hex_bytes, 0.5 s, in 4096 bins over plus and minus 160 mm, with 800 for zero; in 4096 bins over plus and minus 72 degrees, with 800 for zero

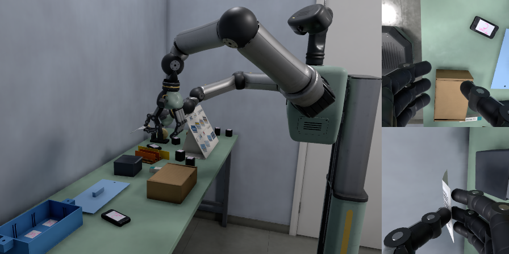R -212 352 1495, -87 47 18, 46 88 -10, 0, tips 0 -2 142, 23 16 147, 0 12 146, -23 17 147. L -75 266 1045, -6 100 3, -95 -7 30, 36, tips 0 28 145, 23 -26 147, 0 -26 147, -23 -26 147. Base. Camera 616, 1 23 97, 100 -3 0

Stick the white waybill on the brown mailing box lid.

66243937D76F845833FFF8008008008008008008008008008008008007FC7FC800800800800B81800800800800800800800800800800800800800800800
